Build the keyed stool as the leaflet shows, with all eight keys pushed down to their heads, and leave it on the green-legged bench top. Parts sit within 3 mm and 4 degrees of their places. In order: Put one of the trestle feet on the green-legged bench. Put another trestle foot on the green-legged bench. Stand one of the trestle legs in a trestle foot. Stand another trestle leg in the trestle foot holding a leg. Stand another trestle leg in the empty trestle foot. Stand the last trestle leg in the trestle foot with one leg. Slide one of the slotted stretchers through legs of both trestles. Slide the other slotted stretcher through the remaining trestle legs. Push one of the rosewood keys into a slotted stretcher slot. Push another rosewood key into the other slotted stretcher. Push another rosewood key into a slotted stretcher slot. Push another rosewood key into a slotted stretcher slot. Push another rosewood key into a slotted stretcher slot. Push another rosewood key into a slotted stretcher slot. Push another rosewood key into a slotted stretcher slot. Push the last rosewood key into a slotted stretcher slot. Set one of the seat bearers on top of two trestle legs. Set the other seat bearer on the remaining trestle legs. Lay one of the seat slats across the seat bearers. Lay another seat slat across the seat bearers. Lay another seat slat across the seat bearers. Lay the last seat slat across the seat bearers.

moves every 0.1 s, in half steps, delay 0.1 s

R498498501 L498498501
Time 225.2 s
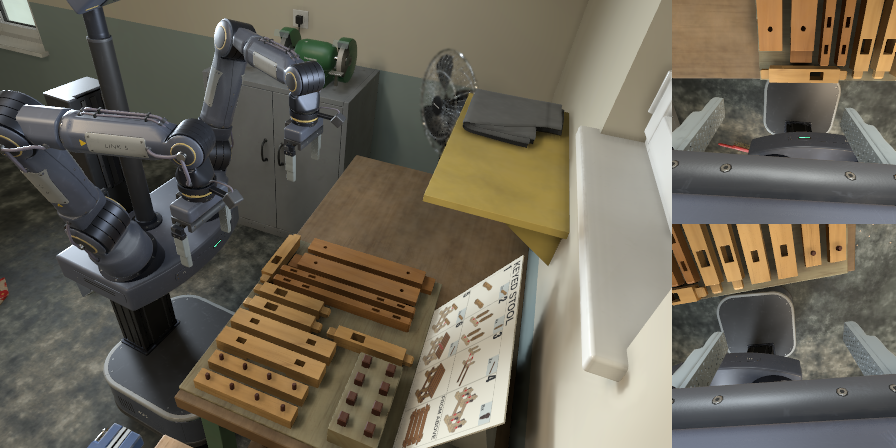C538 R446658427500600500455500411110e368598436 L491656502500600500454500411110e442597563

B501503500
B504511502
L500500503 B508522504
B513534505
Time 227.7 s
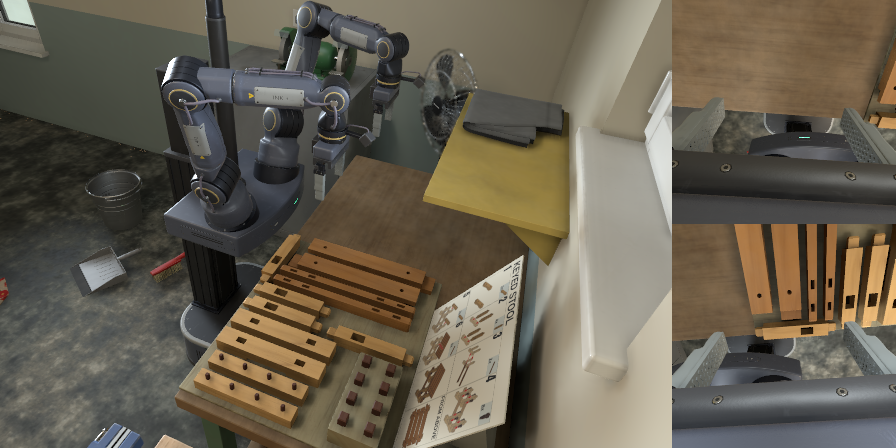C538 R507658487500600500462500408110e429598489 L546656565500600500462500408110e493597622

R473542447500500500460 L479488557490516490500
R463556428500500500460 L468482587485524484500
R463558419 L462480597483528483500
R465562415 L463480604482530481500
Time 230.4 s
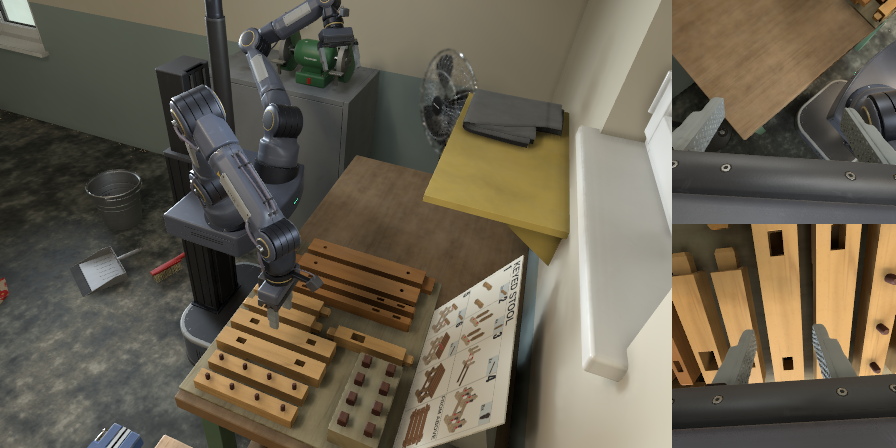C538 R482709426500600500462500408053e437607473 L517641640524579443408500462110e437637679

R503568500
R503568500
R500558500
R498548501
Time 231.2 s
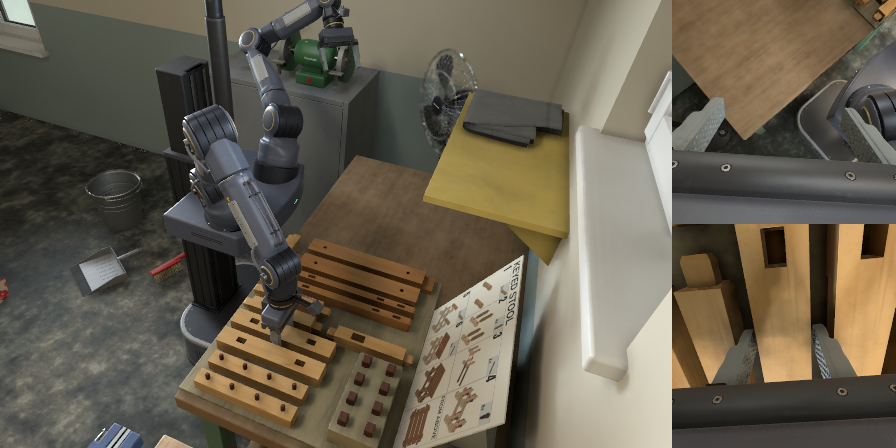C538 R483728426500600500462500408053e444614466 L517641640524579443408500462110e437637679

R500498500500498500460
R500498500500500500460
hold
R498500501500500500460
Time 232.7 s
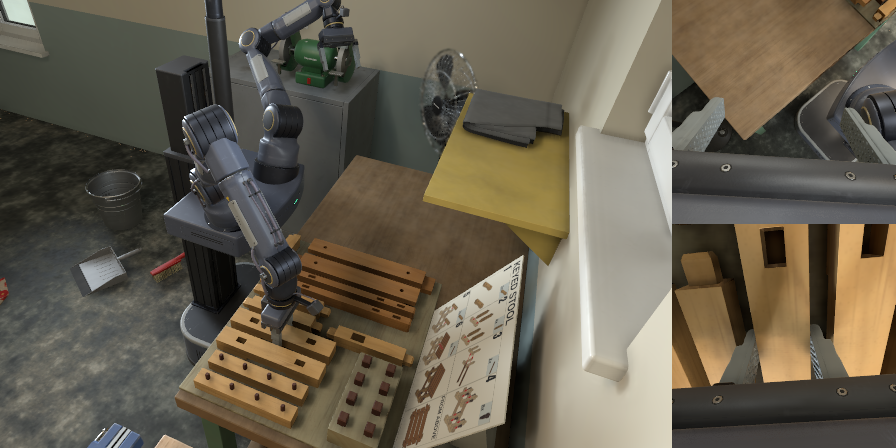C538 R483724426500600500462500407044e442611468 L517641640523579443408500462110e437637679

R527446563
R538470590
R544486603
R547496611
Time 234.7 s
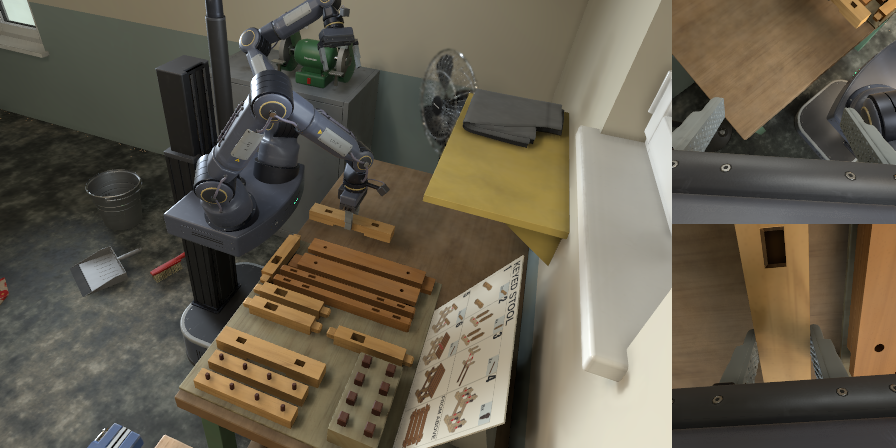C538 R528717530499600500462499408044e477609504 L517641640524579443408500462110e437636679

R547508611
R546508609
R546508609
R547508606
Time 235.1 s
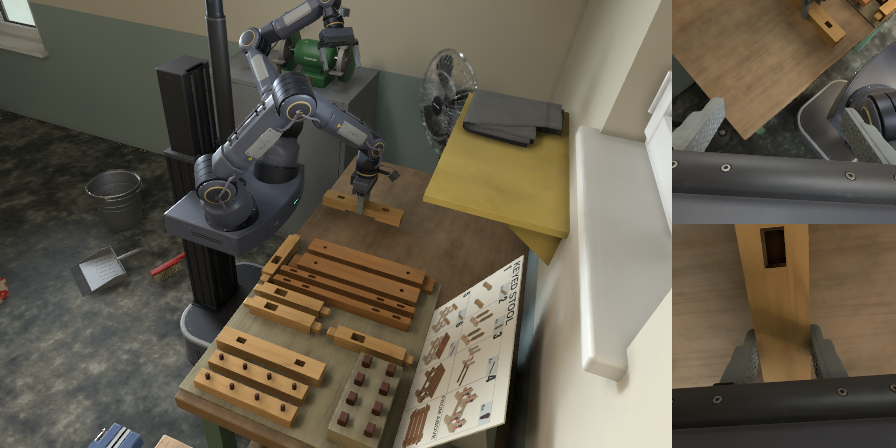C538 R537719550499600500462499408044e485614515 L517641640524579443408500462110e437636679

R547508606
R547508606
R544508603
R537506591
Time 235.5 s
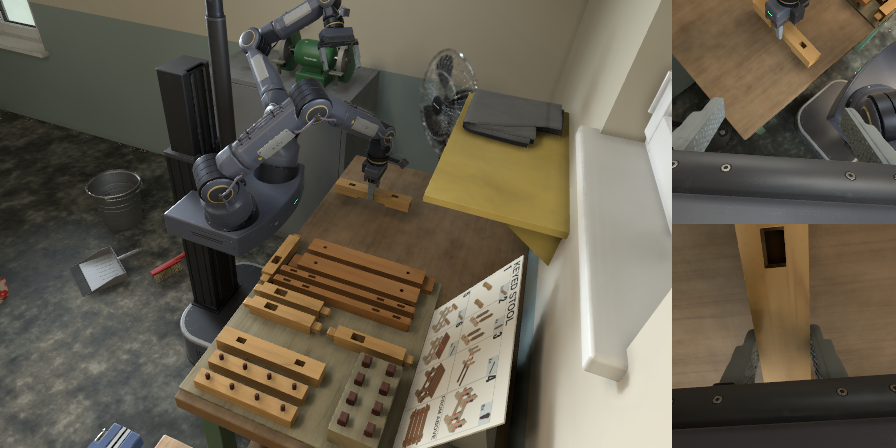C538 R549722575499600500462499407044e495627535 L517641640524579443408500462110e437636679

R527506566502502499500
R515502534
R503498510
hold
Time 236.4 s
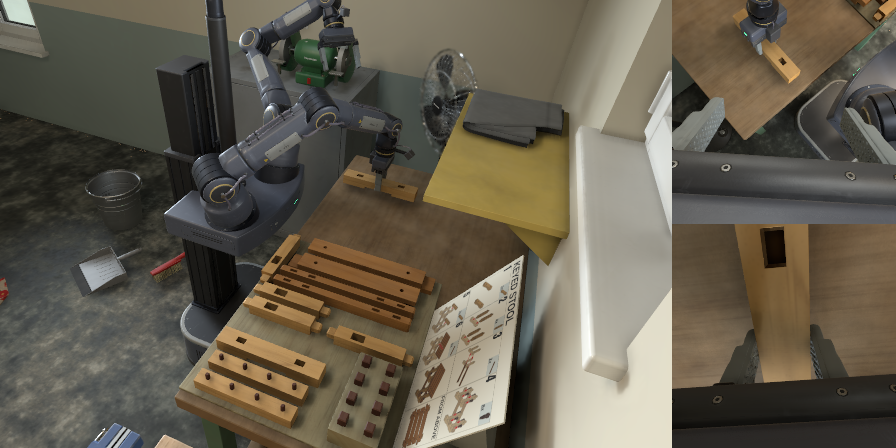C538 R554723587500600500461500408044e498633541 L517641640523579443408500462110e437636679

R496498498
R495496497
hold
hold
R499498498
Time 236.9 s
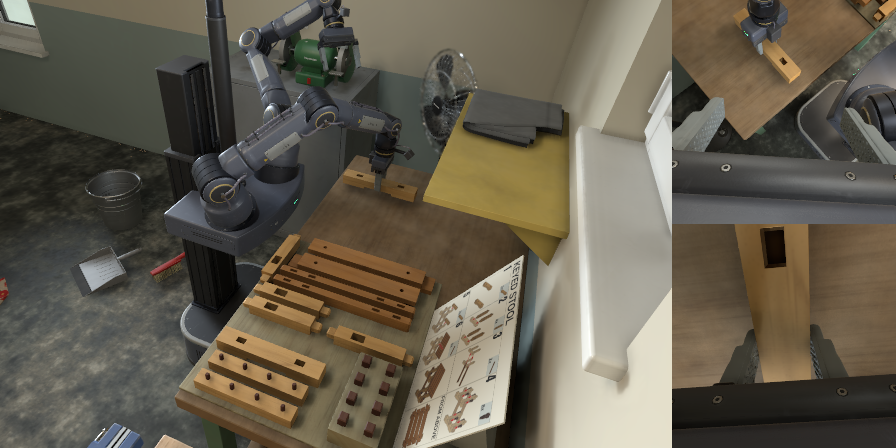C538 R553723586500600500461500408044e497632541 L517641640523579443408500462110e437636679

hold
R499506498
R502522499499498498500
R503532498
R502532499
R499520498
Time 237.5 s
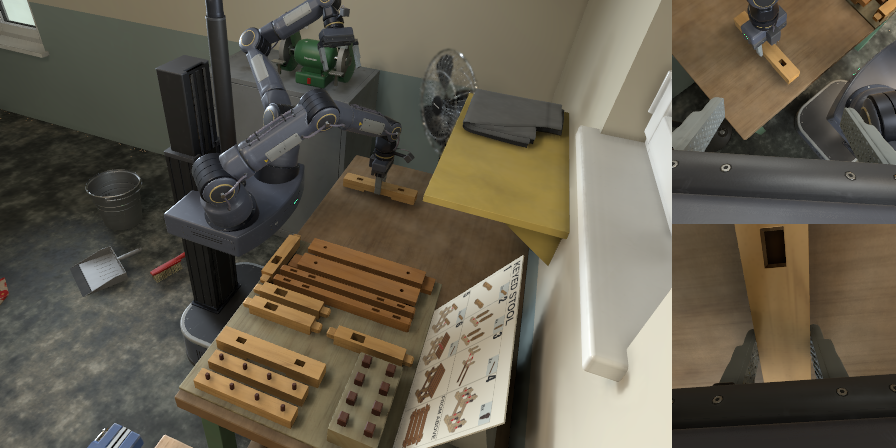C538 R554727586500600499462500407044e499635542 L517641640523579443408500462110e437636679

hold
hold
hold
R497502500500500500510
hold
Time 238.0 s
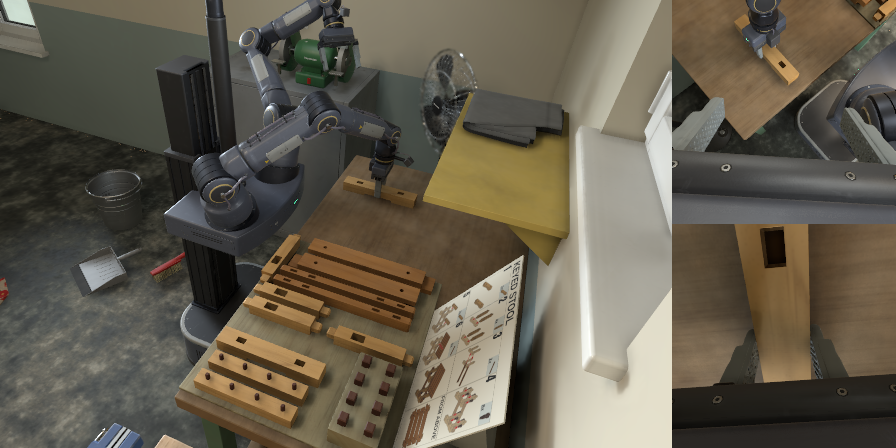C538 R554730586500600500462500407044e499636542 L517641640523579443408500462110e437636679

hold
hold
R499498498
hold
R499486498
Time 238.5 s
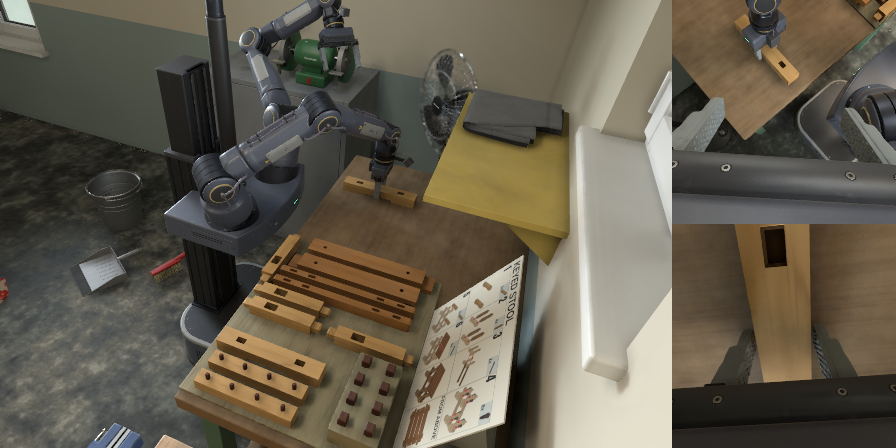C538 R554730586500600500462500407054e499636542 L517641640523579443408500462110e437636679

R499466498e495488491
R497452500e491482489
R499450498
R497462500
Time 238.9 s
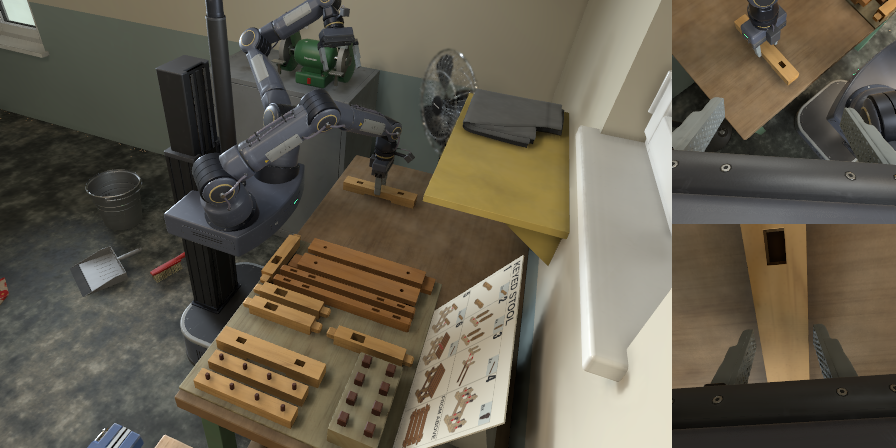C538 R554723586500600500462500407054e498633540 L517641640523579443408500462110e437637679

hold
hold
R499500498
hold
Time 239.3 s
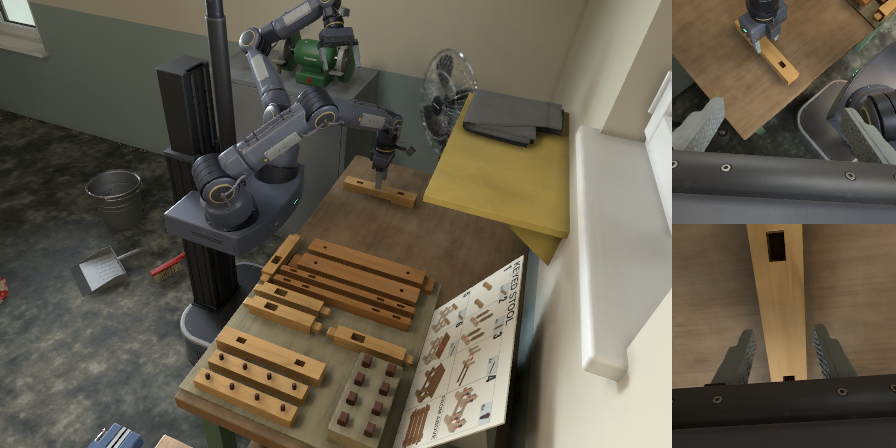C538 R554720586500600500462500407054e497632540 L517641640523579443408500462110e437636679

R492498483
R479496458
R468494428
R459492410
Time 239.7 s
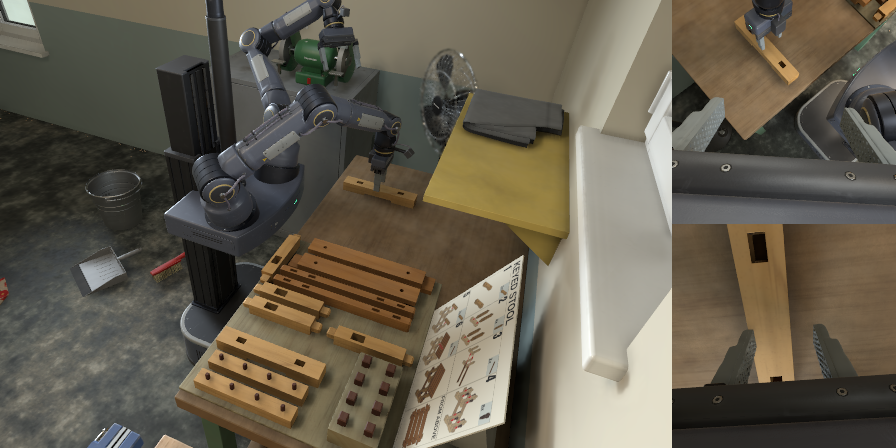C538 R551720579500600500462500407054e495627535 L517641640523579443408500462110e437636679

R453492397
R452490395
R451490391
R452492395
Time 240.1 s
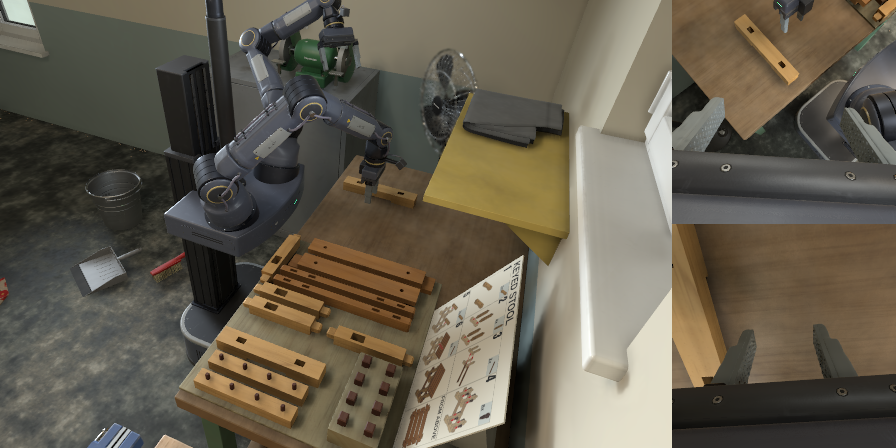C538 R542718560501600500462500407054e490618523 L517641640523579443408500462110e437636679

R452492395
R451492393
R452492395e453474432
R452492395e449478433
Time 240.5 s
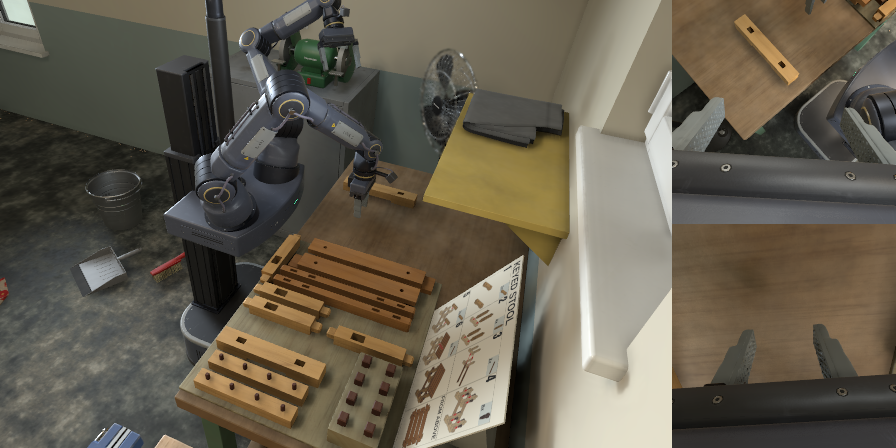C538 R532717536501600500462500407054e478609506 L517641640523579443408500462110e437636679

R451492393
R452492395
R452492395
R452492395
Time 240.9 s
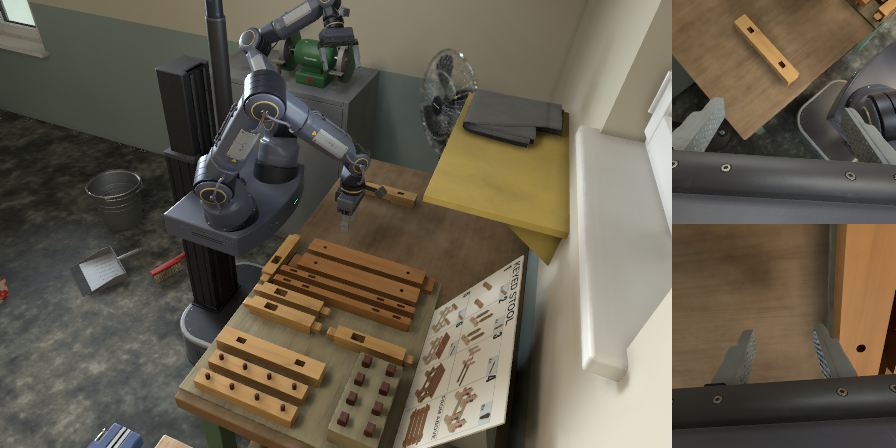C538 R523715517501600500462500407054e469606497 L517641640523579443408500462110e437637679

R452492395
R452494395
R451494393
R452492395
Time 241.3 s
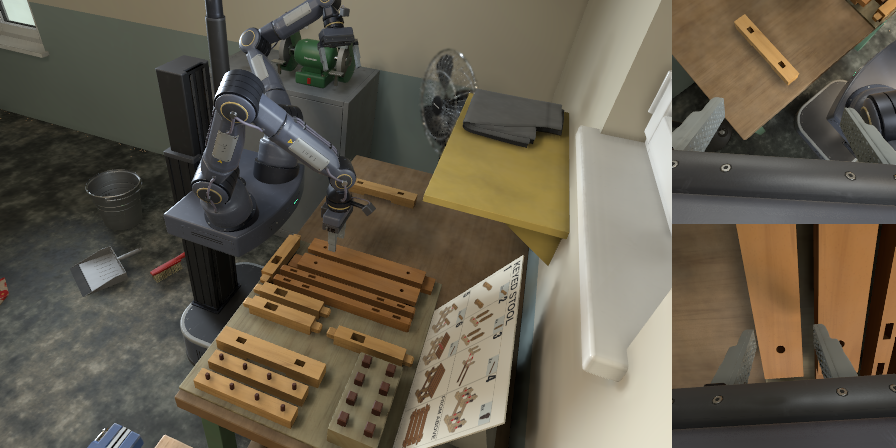C538 R513714495501600500462500407054e456604488 L517641640523579443408500462110e437637680

R452492395
R451492393
R452492395
R453492394
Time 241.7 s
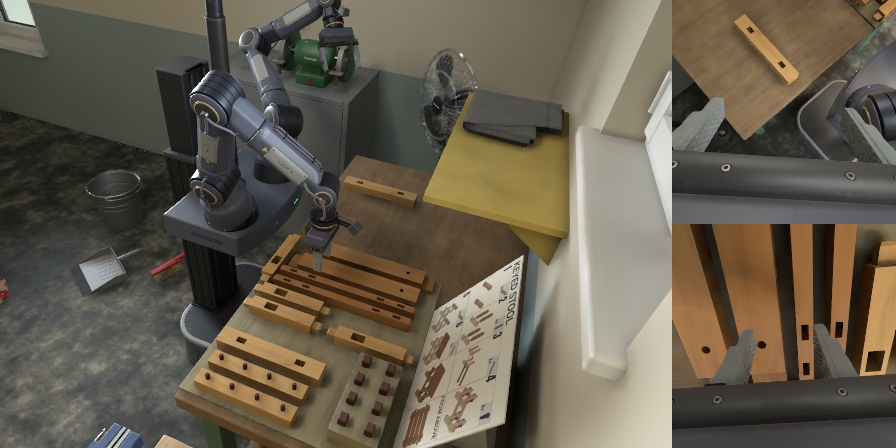C538 R504713474500600500462500407054e446603483 L517641640523579443408500462110e437637679

R453494394
R451494393
R452492395
R453492397
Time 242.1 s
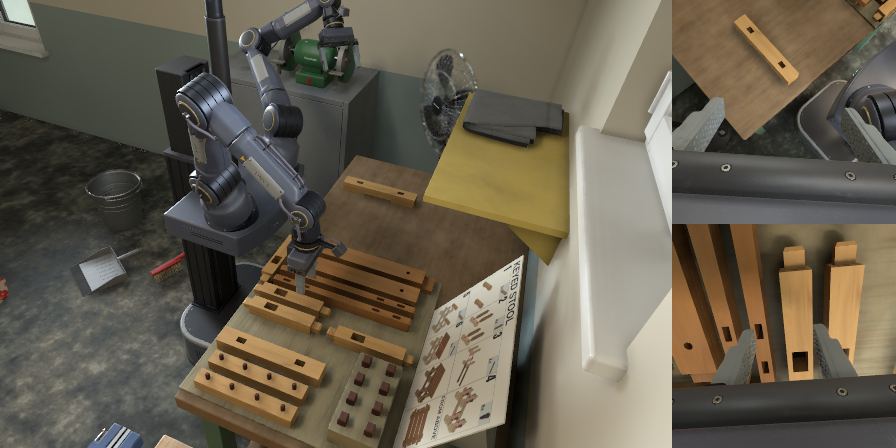C538 R493711450501600500462500407054e439604479 L517641640523579443408500462110e437637679

R453492394
R452494395
R451494393
R451494393
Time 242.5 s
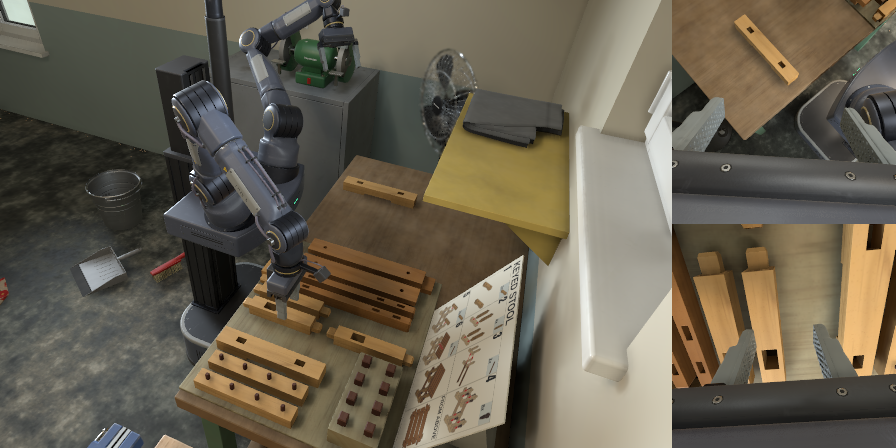C538 R484710431500600500462500407054e438606476 L517641640523579443408500462110e437637679

R459494407
R467494424
R477496449
R488498479
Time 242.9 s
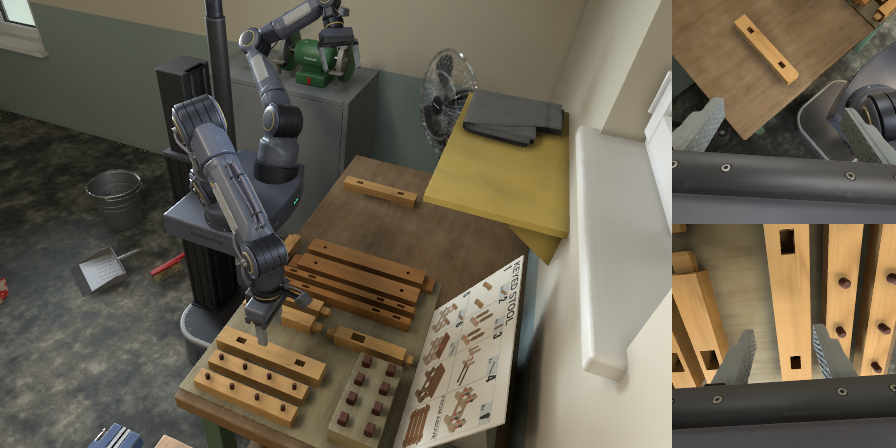C538 R476709412500600500462501407054e439611468 L517641640524579443408500462110e437637679

hold
hold
hold
R500498500
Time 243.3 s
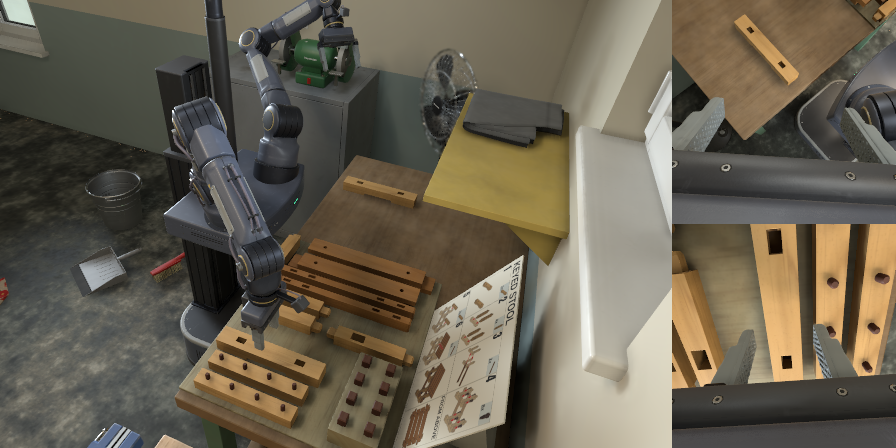C538 R476709412500600500462500407054e439611468 L517641640524579443408500462110e437637679

R500502500
R503520500
R504540502501500502500
R506548501
R506548501
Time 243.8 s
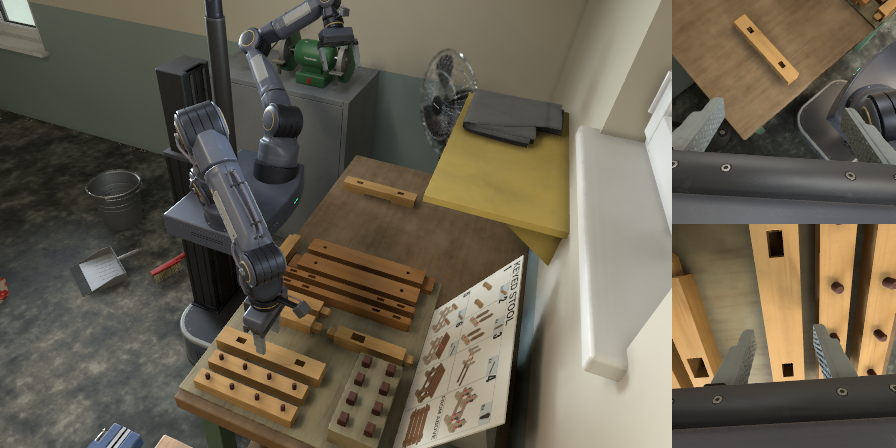C538 R477715412500600501462500407054e441613466 L517641640524579443408500462110e437637679

R503546500
R500544500
R498542501
R498538501
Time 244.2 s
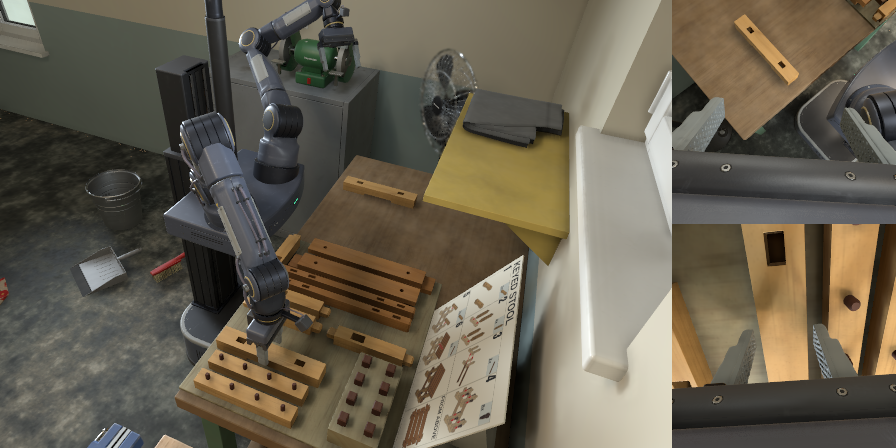C538 R477724412500600500462500407054e444617462 L517641640524579443408500462110e437637679

R498526501
hold
hold
R498498501500500500460
R500498500500500500460
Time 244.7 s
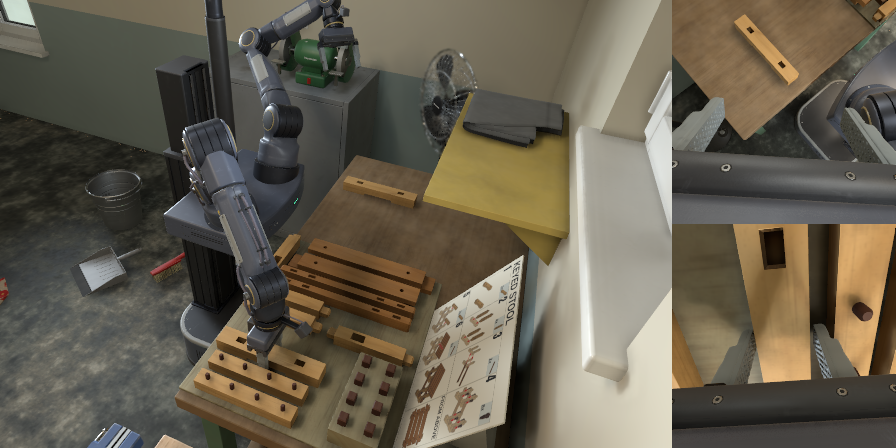C538 R477728412500600500462500407054e444618461 L517641640524579443408500462110e437637679

R500498500500500500460
R500498500500500500460
R498498501500500500490
R498498501500500500490
R498498501500500500490
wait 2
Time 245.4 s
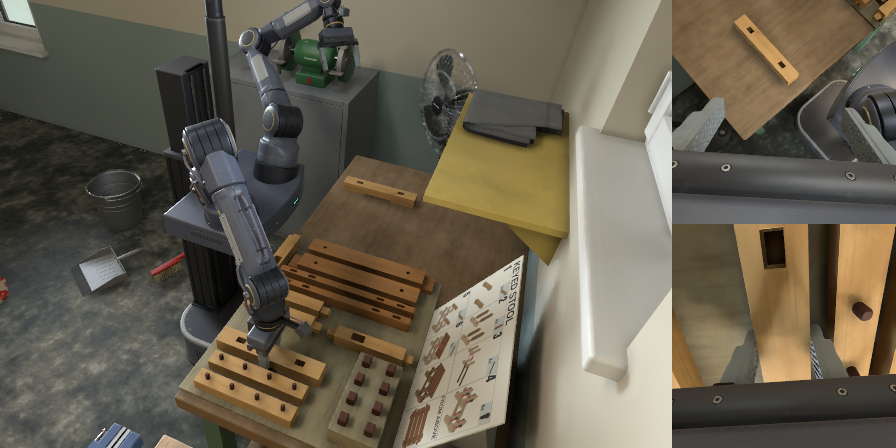C538 R477728412500600500462500407044e444618461 L517641640524579443408500462110e437637679

R500498500
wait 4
R500498503
hold
hold
hold
R500470500
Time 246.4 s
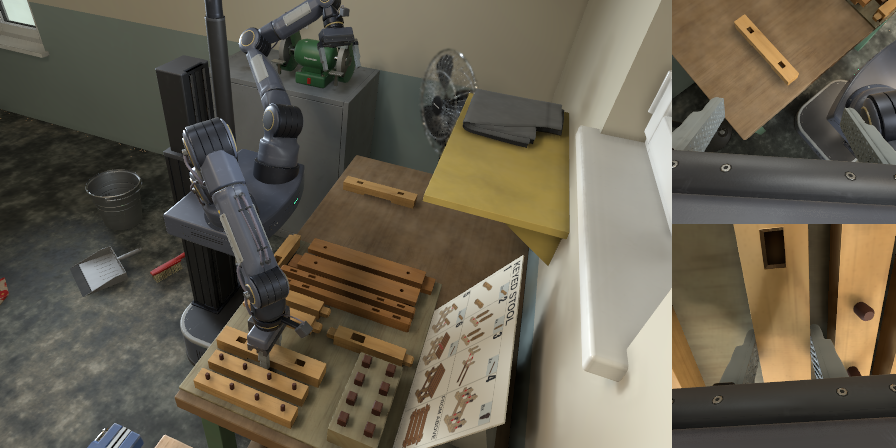C538 R477728412500600500462500407044e445618461 L517641640524579443408500462110e437637679

R502442506
R514432530
R526448561
R539468584
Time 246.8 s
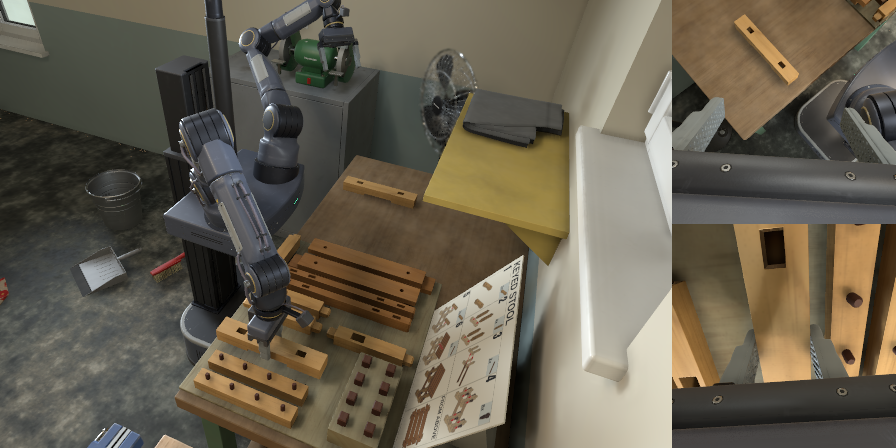C538 R478719414500600500462500407044e442614465 L517640640524579443408500462110e437637679

R546482596
R548492602
R550492604
R548492605
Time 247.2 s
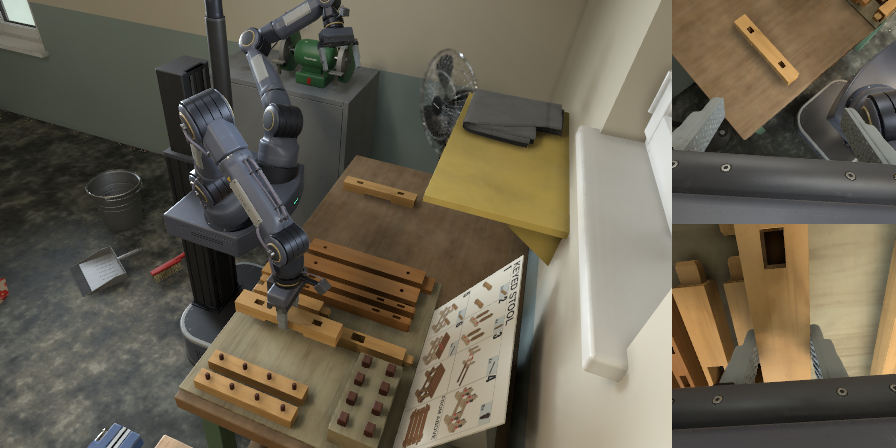C538 R487715432499600500462500407044e442608473 L517641640524579443408500462110e437637679

R548492602
R548494602
R550492604
R547492603
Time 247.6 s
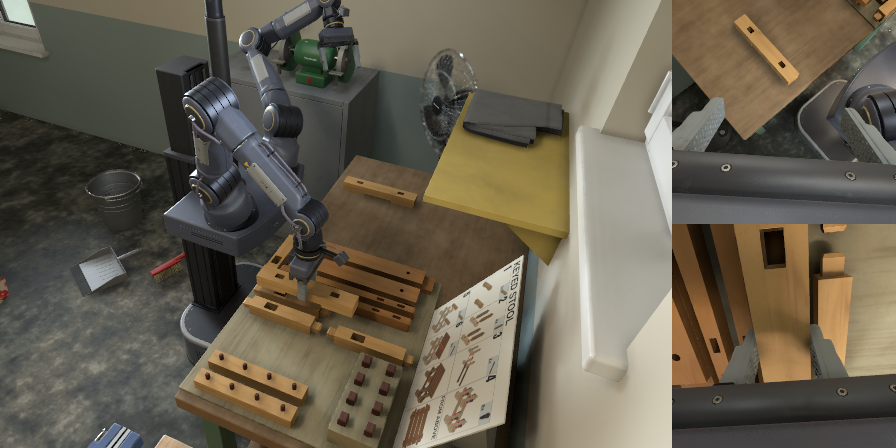C538 R497714454499600500462500408044e444605479 L517641640524579443408500462110e437637679

R546494602
R546498602
R547498603
R544500603e539502517
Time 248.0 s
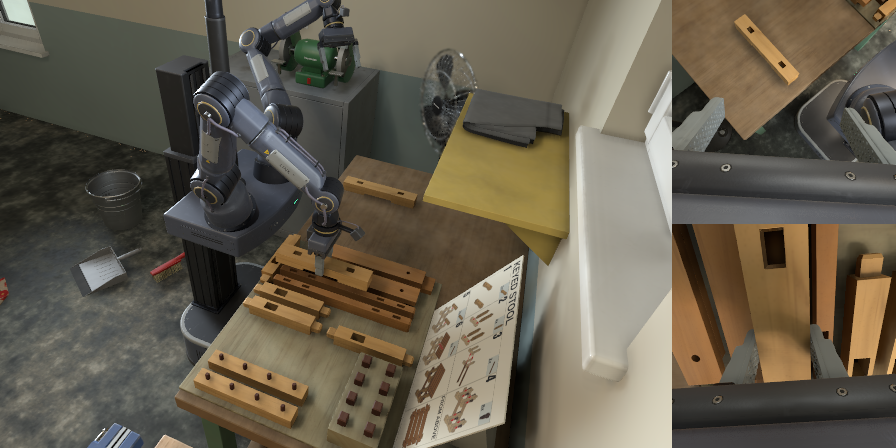C538 R507713475499600500462500408044e449603483 L517641640524579443408500462110e437637679

R542502604e543504519
R540506604e548506525
R540506604
R540510601
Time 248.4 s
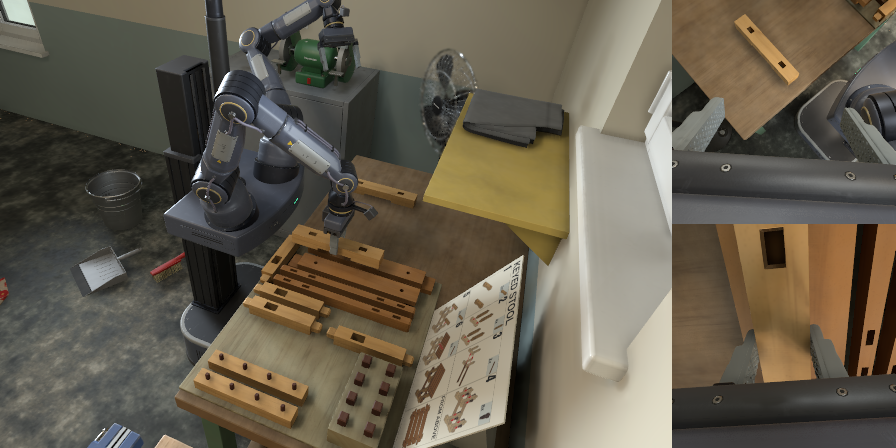C538 R517714499499600500462500408044e461604490 L517641640524579443408500462110e437636680

R541514603
R540522598
R538528595
R530530573
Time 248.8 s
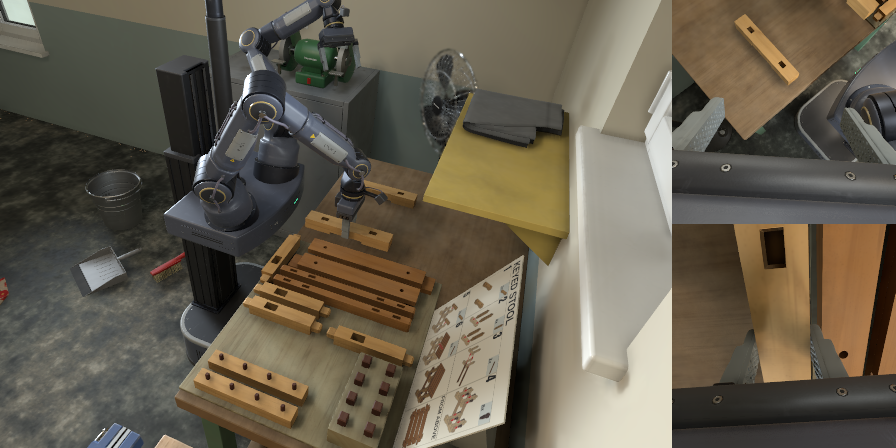C538 R526718520499600500462500408044e473608499 L517641640524579443408500462110e437636679

R522526547
R510516522
hold
hold
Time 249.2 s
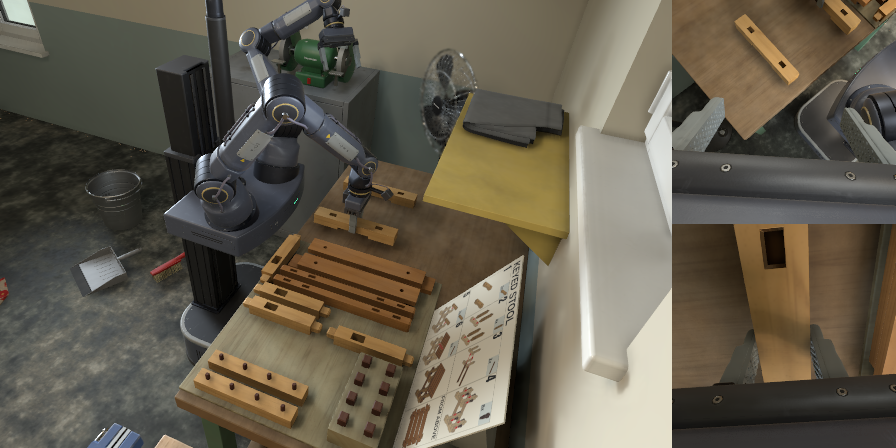C538 R530723529499600500462500407044e479611504 L517641640523579443408500462110e437636679

hold
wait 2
R498498497
hold
R498498497
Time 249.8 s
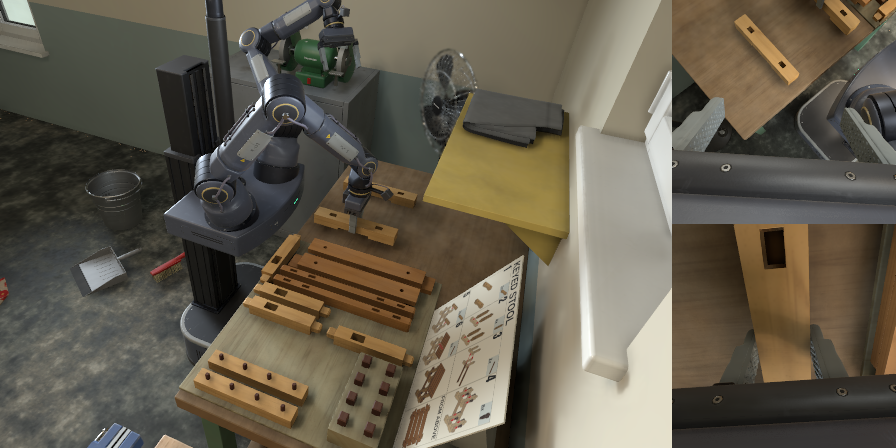C538 R530723528499600500462500407044e479611503 L517641640523579443408500462110e437636680

hold
hold
R500514497
R500530497
R500534497
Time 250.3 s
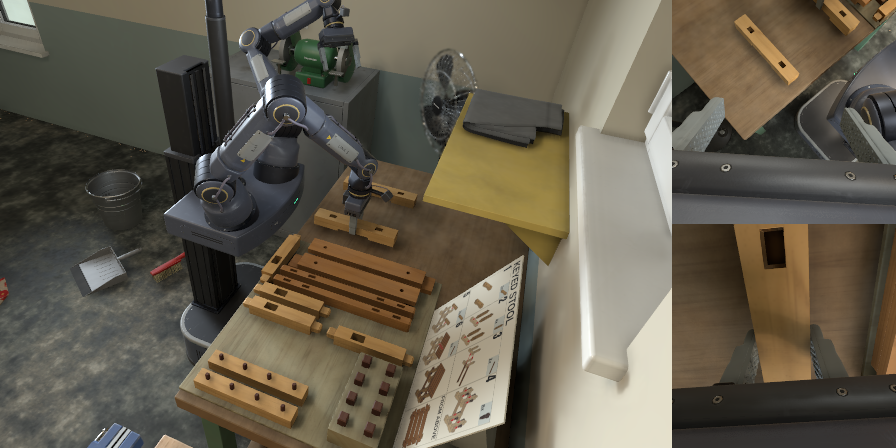C538 R530726528499600500462500407044e481612504 L517641640523579443408500462110e437636680

R499526498
hold
hold
R499500498
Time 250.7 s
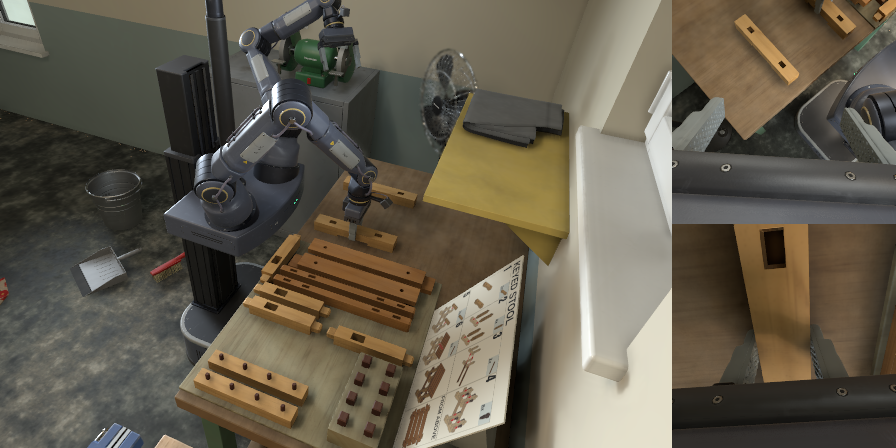C538 R530730528499600500462500407044e483614504 L517641640523579443408500462110e437636680

hold
R497500500500500500510
hold
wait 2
R499496498
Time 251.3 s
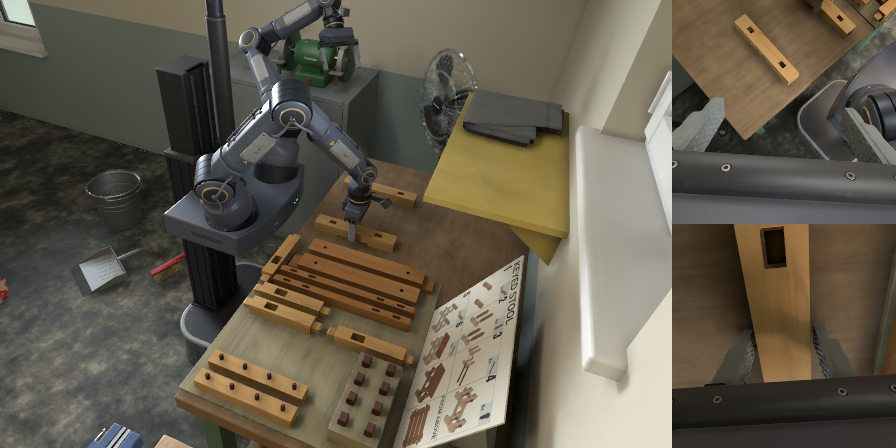C538 R530730528499600500462500407054e483614504 L517641640523579443408500462110e437636680

R498476497
R499454498
R499444498
R497450500
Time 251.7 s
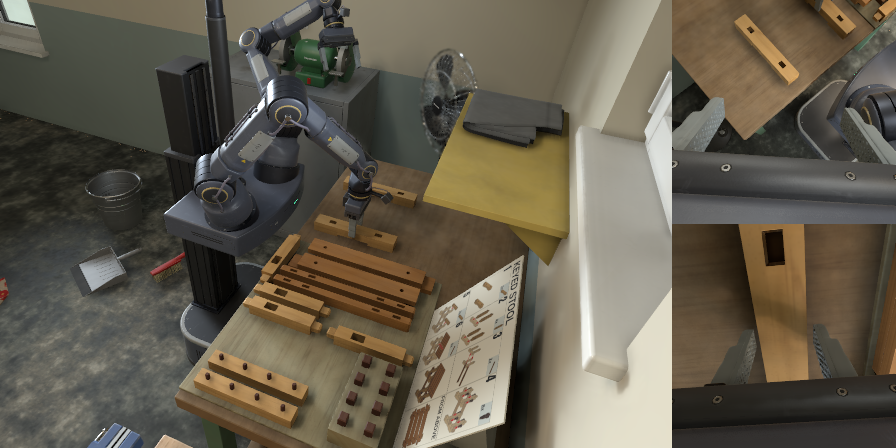C538 R530724528499600500462500407054e480612504 L517641640523579443408500462110e437636680

R499470498
R499488498
hold
hold
R494498489497512500487
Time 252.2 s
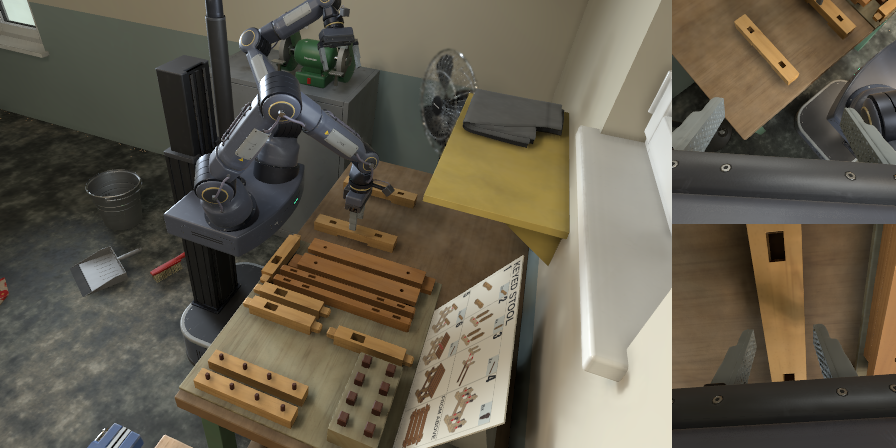C538 R530719528499600500462500407054e477609503 L517641640523579443408500462110e437636680

R488496479496522501500
R483494470494532502500
R481494464493536503500
R480496462491540505500
